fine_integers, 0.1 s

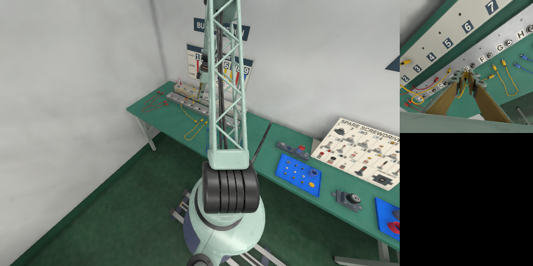R 570 -652 948, 13 14 -98, -73 69 0, 12. Base. Camera 23 147 1648, 36 -52 -78, -82 -57 0
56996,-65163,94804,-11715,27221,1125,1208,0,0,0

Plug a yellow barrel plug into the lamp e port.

56211,-66672,93304,-9934,26172,1778,0,-1,-3,0
